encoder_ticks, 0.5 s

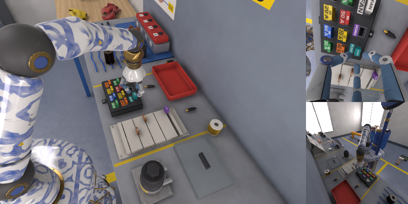R joints -39 27 7 91 -1 60 48, 408 350 100, -1 4 -100, 100 -3 -1, 33, tips 0 -24 147, 21 12 147, -21 12 147. Torso joints 478. Camera 384 -188 677, 13 62 -77, 99 -14 5
1601,2356,2122,3086,2034,2735,2589,33,0,-24,147,21,12,147,-21,12,147,478

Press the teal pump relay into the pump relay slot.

1555,2369,2082,3061,2025,2762,2764,32,0,-25,147,21,12,147,-21,12,147,478
